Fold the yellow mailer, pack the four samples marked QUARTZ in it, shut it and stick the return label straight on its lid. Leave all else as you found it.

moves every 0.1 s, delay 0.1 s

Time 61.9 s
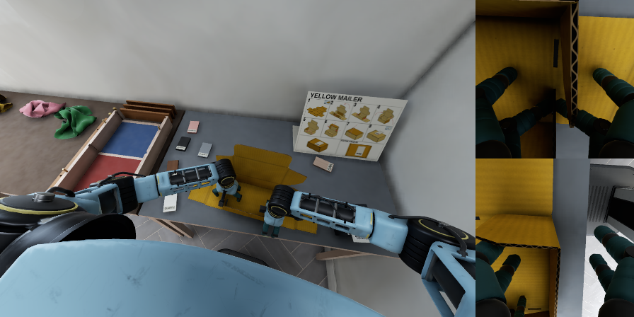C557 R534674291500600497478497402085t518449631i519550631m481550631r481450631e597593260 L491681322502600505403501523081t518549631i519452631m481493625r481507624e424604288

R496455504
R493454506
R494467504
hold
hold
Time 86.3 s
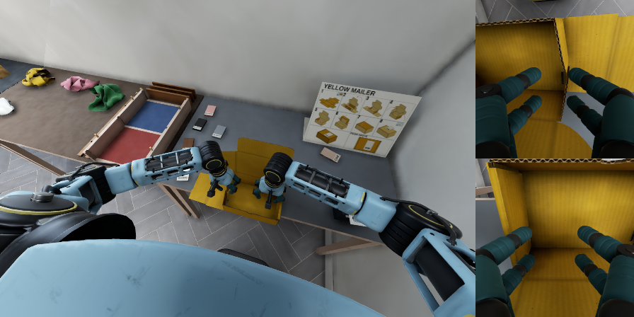C557 R530662313501600501403501526048t518468631i519532631m481532631r481468631e589592266 L488659320517599501406516531028t519522631i519478631m481477631r481523631e410595288

R500543500 L442520485507499494500
R501541499 L447527482511500493500
R501534499 L453534477516501493500
R502527499 L460538473521501493500
R501520498 L469535468525501493500e483493461
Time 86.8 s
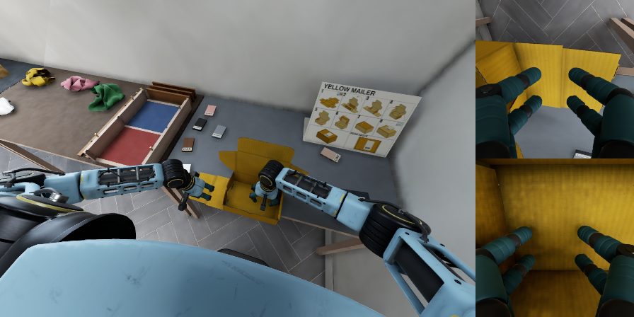C557 R529678315501600499403501526048t518468631i519532631m481532631r481468631e581596267 L465668315525596513406521529028t519522631i519478631m481477631r481522631e390580276

R501515498 L476530464528500492500e489505447
R501510498 L483520468523500494500
R502510498 L490511479
Rt500500501 L496504493506500499500
hold
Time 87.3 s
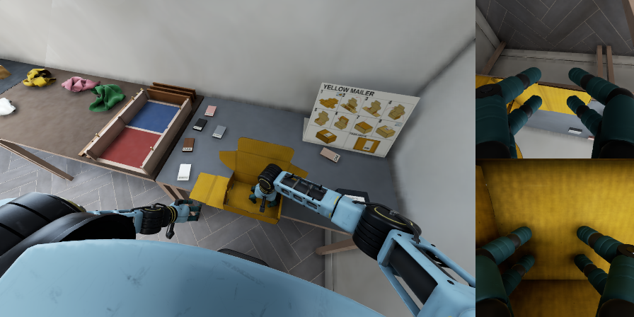C557 R529683316500600500403500526047t518468630i519531630m481531630r481467631e579597268 L455680304534584543409518536028t519522631i519478631m481477631r481522631e386580261

Ri500502501m500502501
Rr500501501
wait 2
Rt500499501i500503502m500503502 L502500501
L503500501
hold
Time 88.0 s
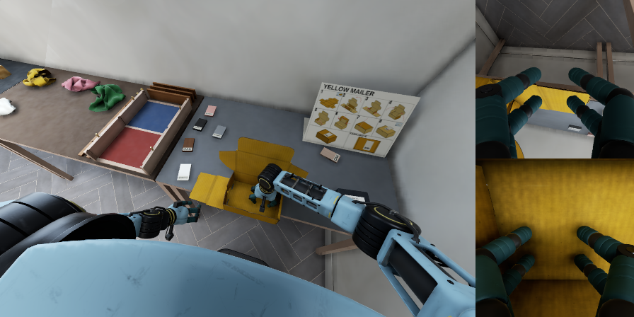C557 R529683316501600500403501526047t518468631i519531631m481531631r481467631e579597268 L454680304534583545409518536028t519522631i519478631m481477631r481522631e386581259

L502500501
Rm500504501
Ri500504501
hold
Rm500505501 L501503502501500500500
L501516503505499500500
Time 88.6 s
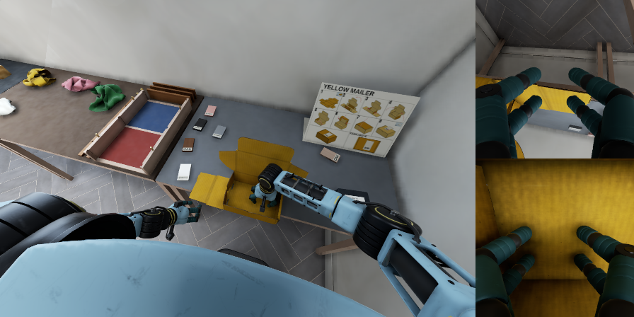C557 R529683316500600500403500526047t518468631i519531631m481531631r481467631e579597268 L455680304534583545409518536028t519522631i519478631m481477631r481522631e386581259

Ri500505501 L502530503509499499500
L502538504511498499500
Rr500501500 L502537505511498499500
Rt501498500 L503530509509499499500
Rm500506500 L504521513506499500500
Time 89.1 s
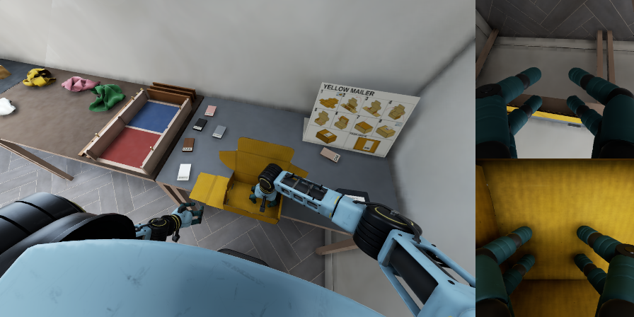C557 R529683316500600500403500526047t518468631i519532631m481532631r481468631e579597268 L455694307535575557408514537028t519522631i519478631m481477631r481522631e397596244

Ri500505500 L505511518
L505501521
Rm500505501 L503491518500500500500
Ri500505501 L501483514500501499500
Rt500497501 L499477509499502498500
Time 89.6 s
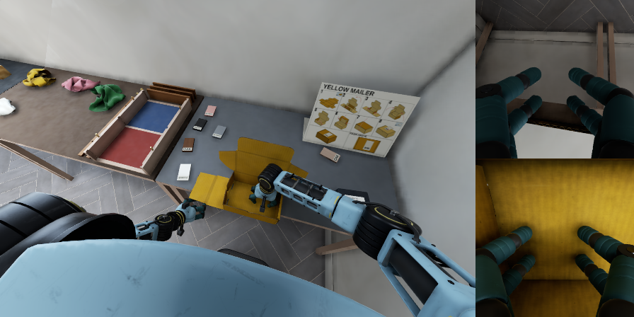C557 R529683316500600500403500526048t519468631i519532631m481533631r481468631e579597267 L457694314535573559408513537029t519522631i519478631m481477631r481522631e398598247

L498472506498502498500
L500469506497503497500
Rr500500501 L502466506496503496500m500501500
L507464507494504495500
Rt500497501 L510464508492505495500
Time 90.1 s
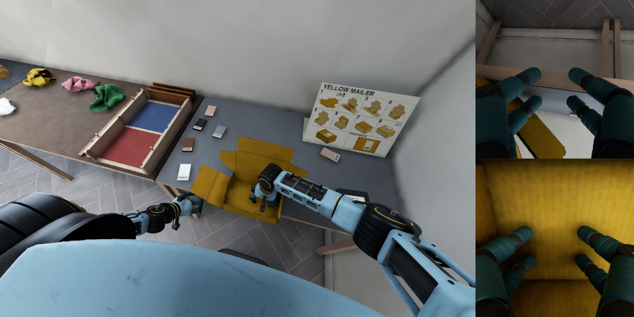C557 R529683316500600500403500526048t519468631i519532631m481532631r481468631e579597268 L457680316540574554411519541029t519522631i519478631m481477631r481522631e389586257

Rm500505501 L515466510489506495500
Ri500506501 L518468511486506496500
Rt500496500 L522470513482505496500
L523473513480505496500
L526476513478505496500
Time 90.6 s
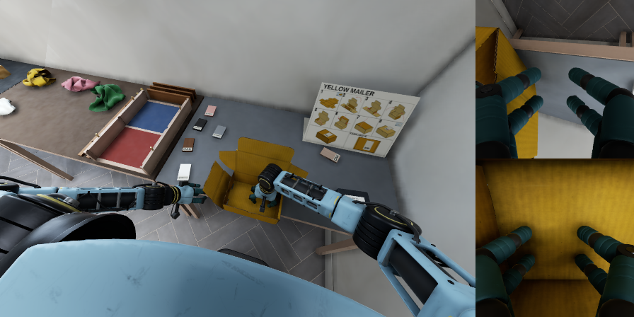C557 R529683316501600500403501526048t519468631i519532631m481532631r481468631e579597267 L464668319548579538415532542029t519522631i519478631m481478631r481522631e386575272

L528479512478505496500
Ri500506502 L532482510477504496500m500499500
Rt500499501 L535484507477504497500
Ri500507502 L535486504478503500500
L535487502480502505500
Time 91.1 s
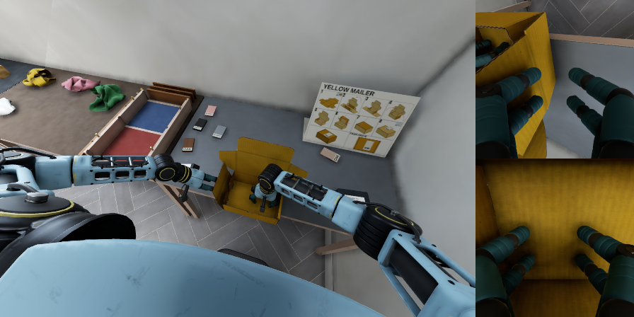C557 R529683316500600500403500526050t519466631i519532631m481533631r481468631e579597267 L475661323554584509419548534029t519522631i519478631m481478631r481522631e390572285

Rt499500500m500504501 L533489500484500511500
L530491498489499517500
Rt499501500i500507501r500499500 L527495497495499520500i500499500
Rt500501500 L524498496499499522500
L521502496503499523500i500497501
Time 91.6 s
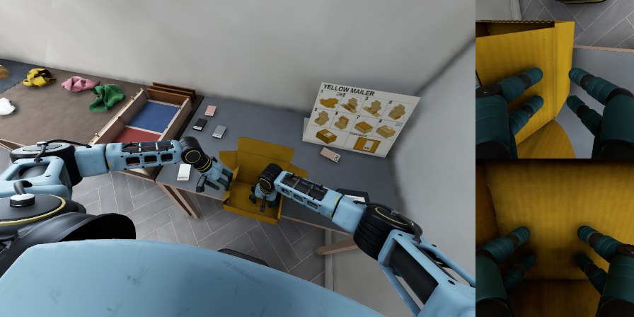C557 R529683316500600500403500526050t518466631i519532631m481533631r481468631e579597267 L488657322537593492411537525026t519522631i519480630m481479630r481522631e401579295

L518505496505499523500m500497501
Rt500502500 L515510497507499522500i500495501m500495501
Rm500503501 L511515498506500520500i500494501m500495502
L507523499505500515500m500495502
Rr500498501 L503527500503500509500i500495501
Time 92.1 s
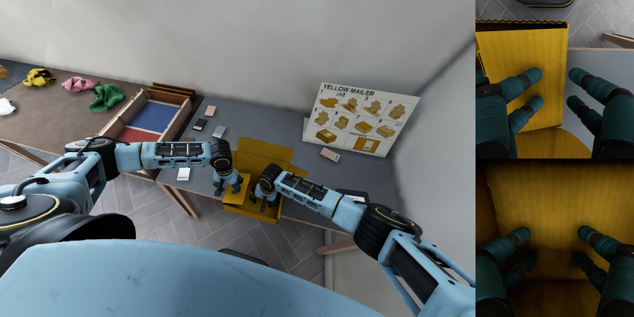C557 R529683316500600500403500526050t518466631i519533631m481533631r481468631e579597267 L493660321506600498404506526028t519522631i519478631m481478631r481522631e417586304

Rt500502501 L501522500i500498501m500496501
Rm500502501 Li500501500
Rt500503501 Li500502500
Rr500497501
Rm500501501 L500502501i500502499m500499500
Rt501503500 L499503500501500500500t500504500i500499499m500496500r500504500
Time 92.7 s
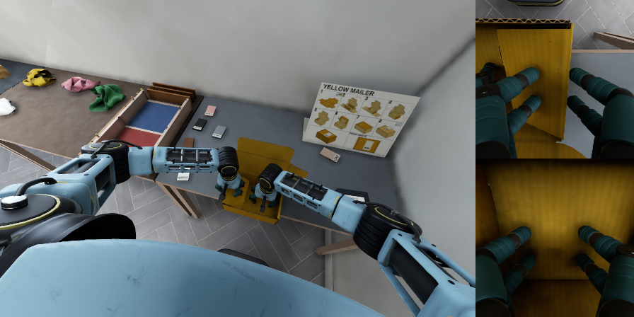C557 R529683316500600500403500526050t518467632i519533631m481534631r481469631e579597268 L493666321500600500403500526031t519523631i519476631m481475632r481523631e422589304

L499507497507500498500
Rm500500501r500496501 L498511494512500497500i500498500m500496500r500503500
Ri500505500r500496500 L497514491516500496500t500501500m500499500
L497514490517500495500i500498501m500501500
Rt500503499r500496500 L498515492518500495500m500502500
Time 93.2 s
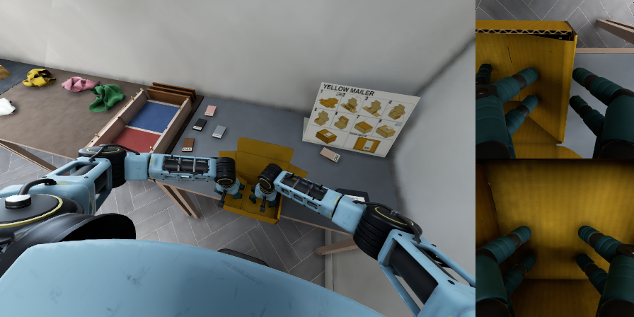C557 R529683316500600500403500525050t519467631i519533631m481534631r481468631e579597267 L493669319504599514403500526036t519526631i519474631m481472631r481526631e420590302

Rm500499500 L498515494517500495500
Ri500502500 L499515496517500495500
Ri500501500m500498500r500501500 L499514496515501495500i500502500
Rt500505499i500493499m500492499r500507499 L499510498510501497500
Rt500509499i500487498m500486498r500513498 Li500503500
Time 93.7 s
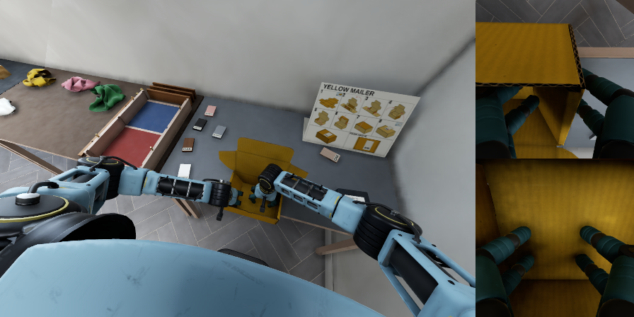C557 R529683316500600500403500525052t519467631i519535631m481533631r481467631e579597267 L493675317510592537404500526038t519526631i519472631m481474631r481526631e417594297

Rt500511498i500483497m500482497r500518497 L500502500502500500500
Rt500507499i500485498m500485498r500516498 Li500503500
Rt500503500i500494499m500492499r500506499 Li500503500
Rt500499501i500503501m500497500r500495501 L500501500t500495500i500501500m500506500r500495500
Rt500497502i500507502m500500501r500492502 L499501500
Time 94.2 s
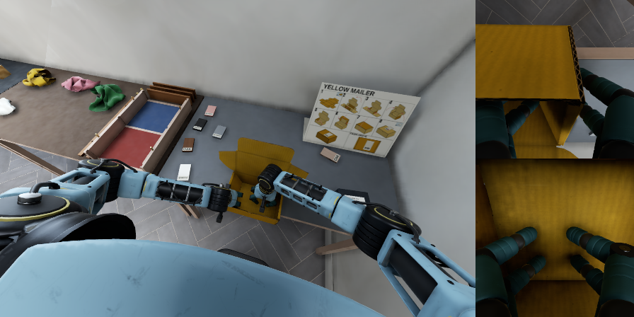C557 R529683316500600500403500525031t519474629i519521629m481527629r481480629e579597267 L493676317511591539404500526036t519525631i519473631m481475631r481525631e417595295

Ri500507502m500501502r500492502 L497501501t500495500m500506500r500495500
Rt500496502i500507502m500502502r500492502 L497501501t500495500i500501500m500506500r500495500
Rm500503501 L497500501500500500500t500495500i500501500m500503500r500495500
Rt500495501i500507501r500493501 L497500501t500495500m500501499r500495500
L497500501t500501500r500495500
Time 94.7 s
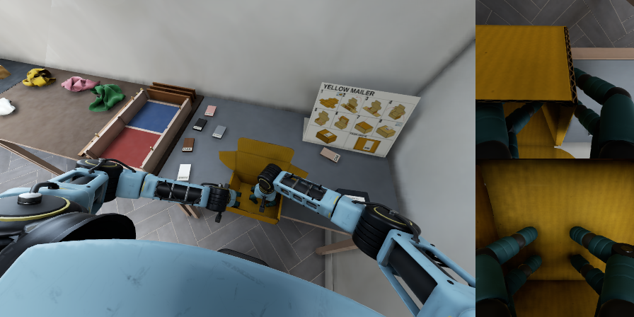C557 R529683316500600500403500525033t519474630i519524630m481527630r481476630e579597267 L492676317511591539404500526031t519519631i519472631m481479632r481519631e416595295

Rm500504501 L497500501r500495500
Lr500494500
Ri500506502r500494502 Lt500501500m500502500r500494500
Lt500498500i500503499m500503499r500498499
L501500500t500487496i500521494m500521493r500482491
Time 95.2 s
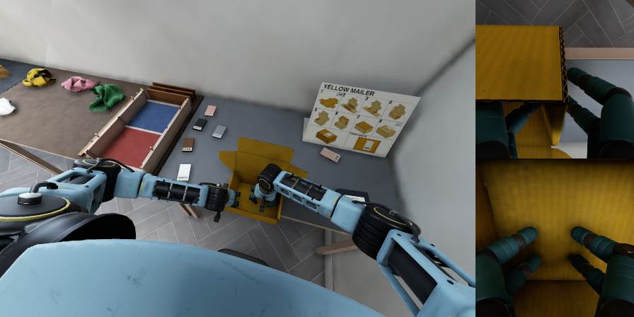C557 R529683316500600500403500525035t519474630i519525629m481527629r481475629e579597267 L491676317511591539404500526032t519520631i519471632m481477632r481514632e415594295

Rt500494501 Lt500477489i500537484m500536482r500468479
Lt500474485i500543477m500542474r500461471
Ri500507501r500493501 Lt500479488i500538479m500538476
Li500529483m500533479
Rt500497501 Li500521488m500529481r500466474
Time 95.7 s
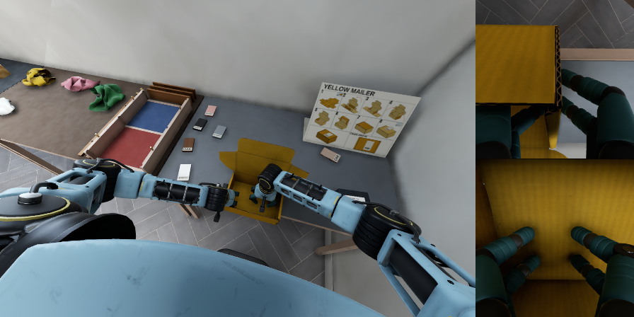C557 R529683316500600500403500525039t519471630i519526629m481527629r481474630e579597267 L490677317510591539403500526003t519508627i519489627m481489628r481508629e416594294

hold
R503508497t500505501i500498501m500495501r500505501 L503498499
R502505498t500515498i500483497m500480496r500519496 L502498499
R501501499t500525493i500468488m500466487r500534487
R500492499500500499500t500530488i500462480m500459479r500539479 L501498500
R497480498502499499500t500524489i500469481m500468481r500530481 L500499500500500500500
R497464495503500499500t500516493i500480488m500475485r500525485
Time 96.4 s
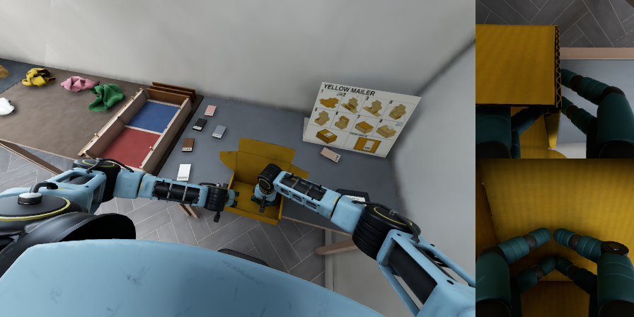C557 R529683315501600499403501525000t519491625i519502623m481506624r481495624e579597266 L490676317511591539404500526003t519508627i519489627m481489628r481508629e415594294

R496457493504500500500t500490506i500514509m500511507r500489507
R498468494503500500500t500493506i500513509m500510507r500491507
R499483496t500501501i500498501m500495499r500505499
Rt500498501i500506503m500505502r500495502
Rt500499501
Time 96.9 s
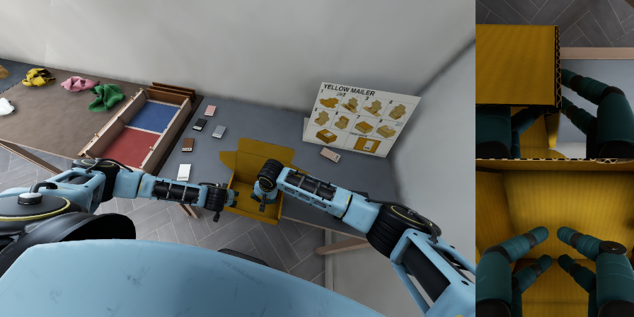C557 R527669313502600504403501525003t519488629i519508628m481508629r481492629e585594267 L490676317511591539403500526003t519508627i519489627m481489628r481508629e415594294

Ri500507503m500507503
R499494498501500500500
R497479495503499500500r500498501 Lt500484491i500521489r500466473
R494469495505494501500
R490471497506485502500
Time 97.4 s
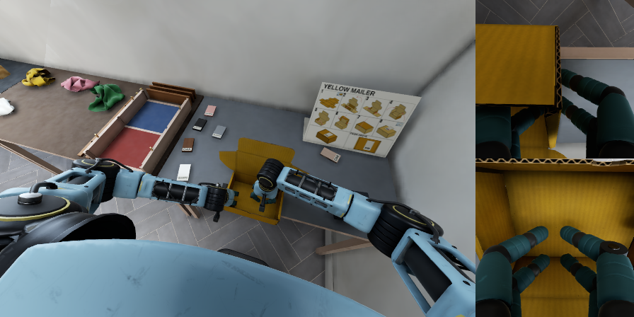C557 R527666313502600505403500524012t519486631i519514631m481514631r481486631e587593266 L490676317511591539403500526003t519508627i519489627m481489628r481508629e415594294

R487480501505475504500
R485489504505468505500
R484494505504464506500
R484496506504463507500
R483497506504462507500
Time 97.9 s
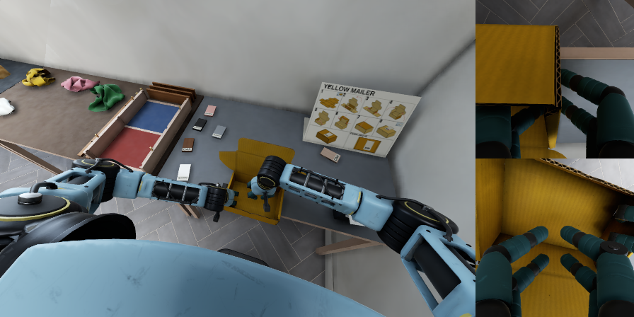C557 R521659314493599511401494489012t519486631i519514631m481515631r481485631e589590268 L490676317511591539403500526003t519508627i519489627m481489628r481508629e415594294

R483497507505462507500
R482497508505462506500
R480499509506462505500
R477500512506463503500
R474502515508463501500
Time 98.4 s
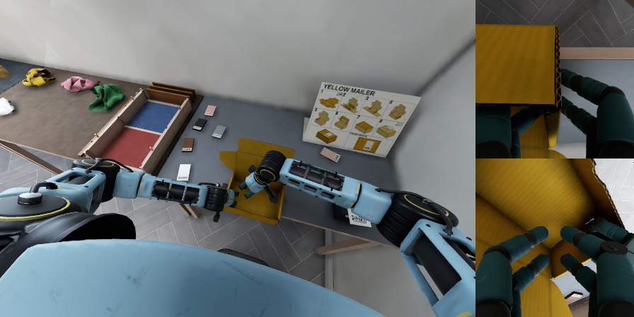C557 R513658317478597509423488437012t519486631i519514631m481515631r481485631e587588271 L490676317511591539403500526003t519508627i519489627m481489628r481508629e415594294

R472504516509464500500
R472506517509465499500
R475507515508471498500 Li500520489r500465472
R483509510506480498500
R491510504504489499500
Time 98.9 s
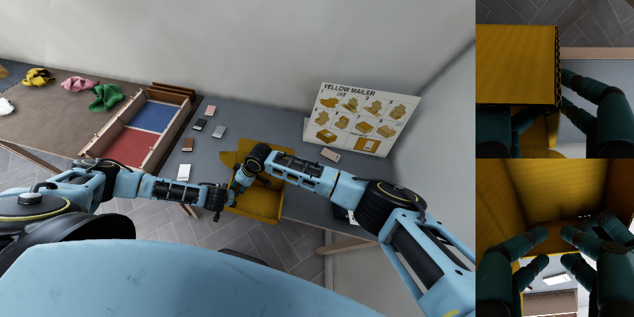C557 R500660325473596506468497405012t519486631i519514631m481515631r481485631e573586277 L490676317511591539403500526003t519508627i519489627m481489628r481507629e415594294

R497512501
R501511499
R501507499
hold
hold
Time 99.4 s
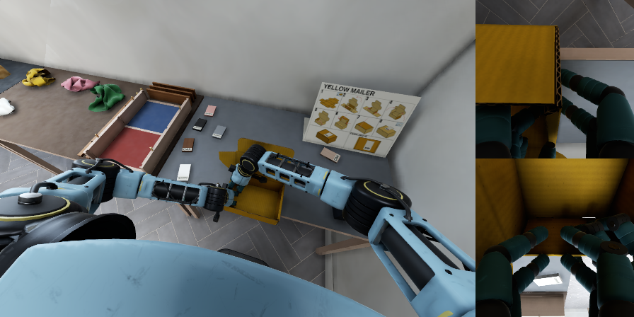C557 R499663326473596507475500403012t519486631i519514631m481515631r481486631e571587277 L490677317510591539403500526003t519508627i519489627m481489628r481507629e415594294

R501505499
Rm500499500
R501506499 Lt500490495i500512495m500519490r500477485
R501507499 Lt500498499i500502499m500503498r500496498
R501509499m500499501 Lt500502500i500498500m500498500r500502500
R501510499 Lt500503500i500498500m500498500r500503500
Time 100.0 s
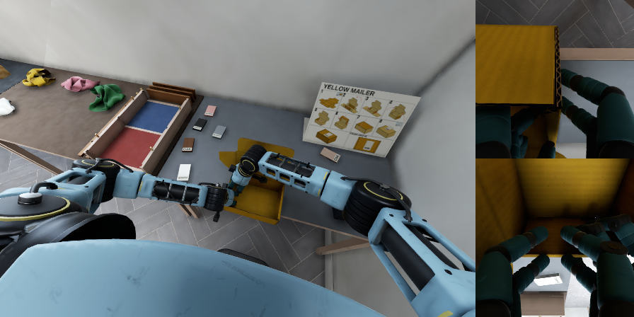C557 R499664326472596507475500403012t519486631i519514631m481515631r481486630e571587277 L490677318510591539403500526005t519509627i519487628m481487629r481509629e415594294

R501511499m500498501r500499501
hold
Li500502500
Rr500499502
Lr500498500
Lt500499500r500498500
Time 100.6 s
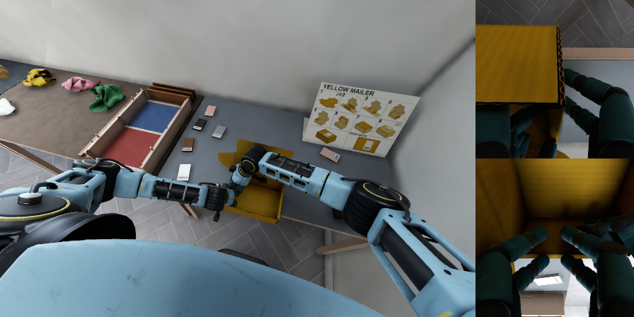C557 R499664327471596508475500403012t519486631i519514631m481515631r481486631e571588278 L490676318511591539403500526008t519512627i519487628m481486629r481512629e415594295

R501510499m500498501 Lr500498499
hold
Lt500498499r500498498
Li500501499
Rm500497501 Lr500497499
Lt500507504i500493504m500498503r500504502
R501505499499500498500 Lt500508504m500499503r500505502
R501499499500500499500 Li500493503m500500502
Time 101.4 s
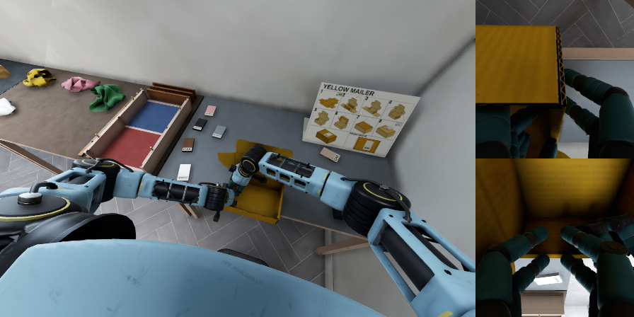C557 R499664327471595508475500403012t519486631i519514631m481515631r481486631e571588278 L490676318511591539403500526013t519514629i519485629m481485630r481513630e415594295

R504492497499504499500e507494503 Lm500504501r500503501
R508486494497510499500r500499501 Lm500505500
R518483487494520499500m500500499 Lt500501500m500505500
R527485480491528501500m500502499r500501499 Lm500506499
R536488476490532502500 Lm500506500
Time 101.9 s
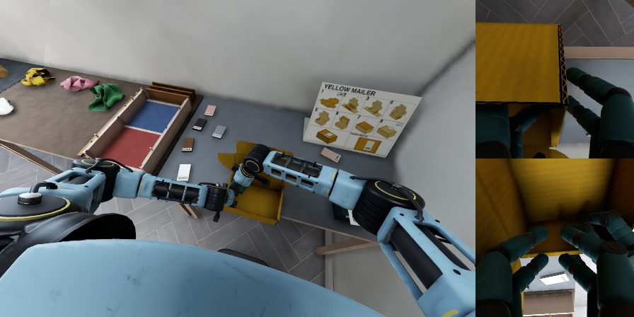C557 R503660323473596508461496408012t519486631i519514631m481512632r481484632e576586276 L490676317511591539403500526023t519520631i519480631m481489631r481516631e415594293

R542489474491531502500 L501499499m500505500
R548489472493525501500 L506499508m500505500
R553488471494519499500 L512499520t500496499i500506498m500505497r500494498
R558488469495513498500 L518499528t500492497i500512496m500510494r500488495
R560487469496509498500 L521499532t500489496i500516494m500514491r500482493
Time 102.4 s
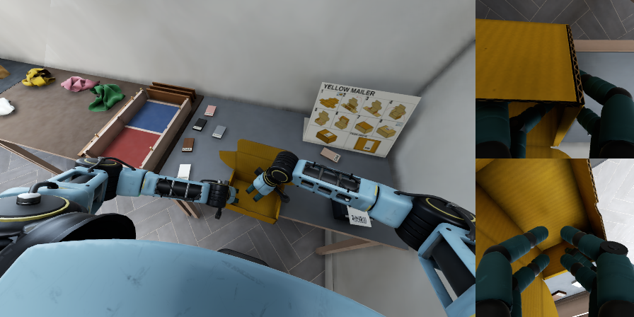C557 R524654312475597507428487432012t519486631i519514631m481514631r481486631e599584265 L493676323511591539403500526017t519518630i519484630m481493631r481515630e418594296

R562487468497507498500 L521499532r500485494
R562487467497507498500 L521499532t500496499i500507498m500516492
R562487467497507498500 L520499532m500515492r500485494
R560487468497506498500e535473455 L520499532
R545490476497504498500 L520499532i500504498
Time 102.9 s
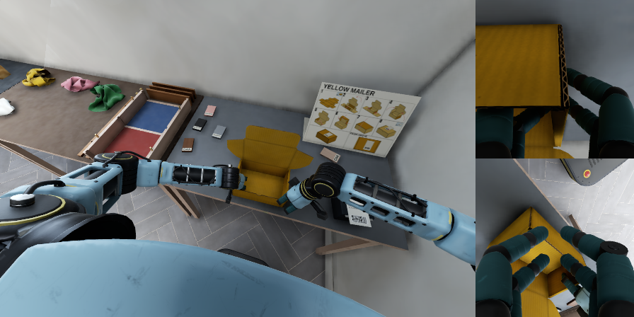C557 R548649300478597507422487439012t519486631i519514631m481514631r481486631e615578250 L500676336510592539403500526006t519514629i519492628m481494630r481514630e425595299

R525494486 L520499532m500514493r500486495
R509498495499501499500 L519499532m500515493
L519499533
L519499533m500515492
L520499532m500516492
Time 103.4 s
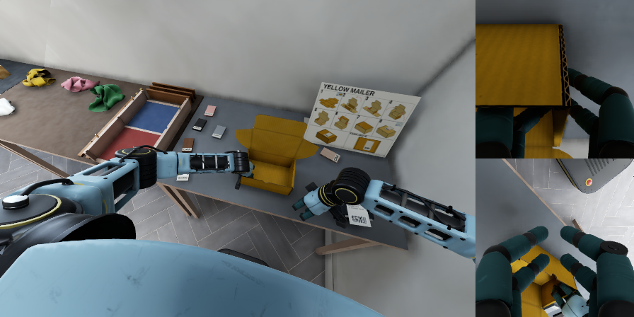C557 R557648296480598506420487442012t519486631i519514631m481514631r481486631e621573242 L509676350510592539403500526006t519514629i519492627m481493630r481514630e437595303

L520499531m500515492
L519499531i500505498
L514499523r500486494
hold
hold
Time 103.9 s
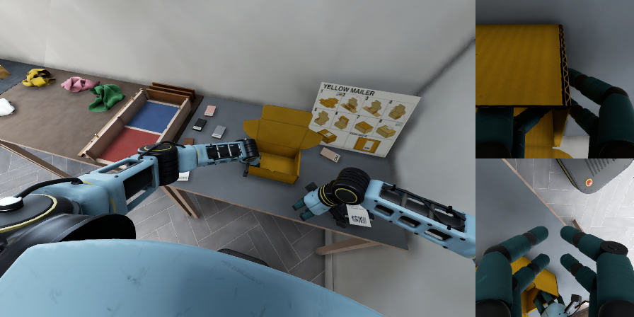C557 R557648296480598505420487442012t519486631i519514631m481514631r481486631e621573242 L517676363510591539403500526006t519514629i519492627m481493630r481514630e452593305

R498499499
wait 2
L499499499
hold
R498499498 L497499498i500505497
hold
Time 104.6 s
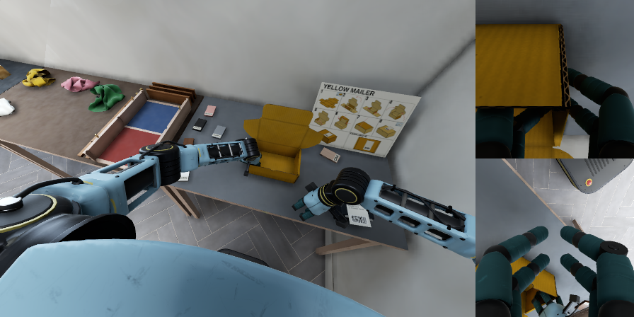C557 R557647295480598505420487442012t519486631i519514631m481514631r481486631e621573242 L517676363510591539403500526006t519514629i519492627m481493630r481514630e452593305

hold
Lt500497499
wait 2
L499498499t500498500i500503499m500509496r500492497
Lt500499500i500501500m500501500r500499500
L498496498t500502500i500498500m500498500r500502500
L498492498t500504500i500496500m500496500r500504500
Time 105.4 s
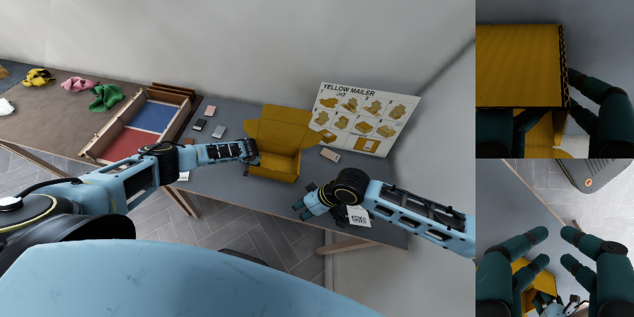C557 R556647295480598505420487442012t519486631i519514631m481514631r481486631e621573242 L517676363510591539403500526007t519514630i519491627m481493631r481514630e451593305

L498480498t500510500i500489501m500486499r500509500e491492508
L498468499t500523501i500475503m500469499r500522500
L494459498499500500500t500532501i500465503m500462500r500531500
L487457497498499500500t500526501i500468502m500468500r500528500
L471465495496498501500m500481500
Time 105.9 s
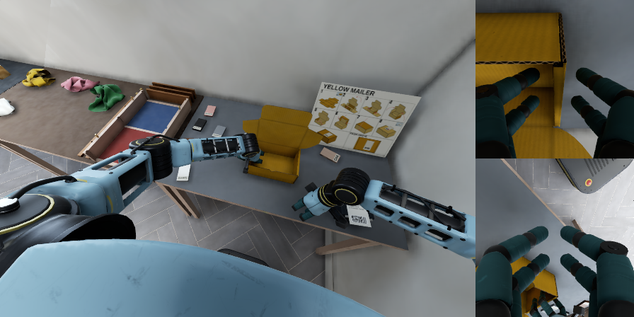C557 R556647295480598505420487442012t519486631i519514631m481514631r481486631e621573242 L515665362511591539403500526061t519542631i519465631m481462631r481538631e443588309

L453477492493496501500i500489500
L437488490490495502500t500502500
L426496488489494502500
L421499488488493502500
L420501487488493502500
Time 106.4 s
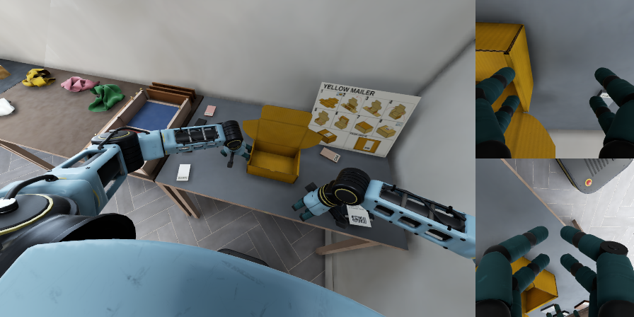C557 R557647295480598505420487442012t519486631i519514631m481514631r481486631e621573242 L496657359507595531402501521086t519551631i519449631m481449631r481551631e427584308

L420500488488493502500e450480484
L420501487488493502500
L420500487488493502500
L420500487487493502500
L420500487487494502500
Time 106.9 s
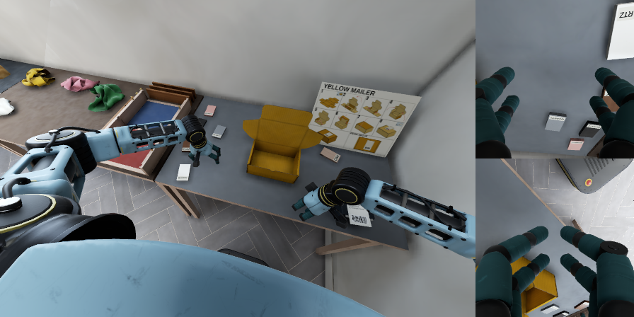C557 R557647295480598505420487442012t519486631i519514631m481514631r481486631e621572242 L463657353503599515401501511086t519551631i519449631m481449631r481551631e405576300

L424500488488494502500
L446500491492496502500
hold
hold
hold
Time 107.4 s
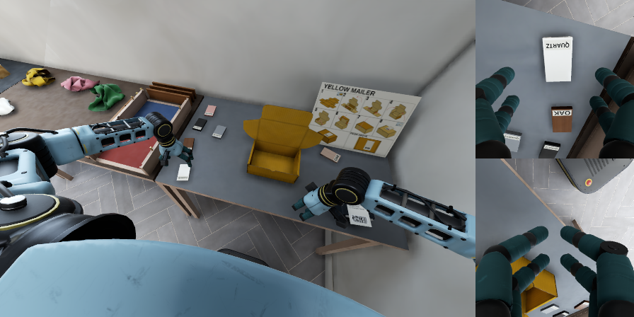C557 R557647295480598505420487442012t519486631i519514631m481514631r481486631e622573242 L436657348501600500400501503086t519551631i519449631m481449631r481551631e395569292

hold
hold
hold
hold
L501500498
hold
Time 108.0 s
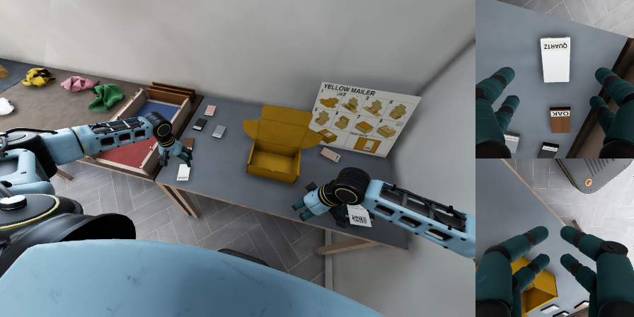C557 R557647295480598505420487442012t519486631i519514631m481514631r481486631e622573242 L436657348500600500400500503086t519551631i519449631m481449631r481551631e395570292

hold
L500499499
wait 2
L499521499500498500500t500495500i500504500m500504500r500494500
L498542499500497500500
L498554498500497500500t500495500i500504500m500504500
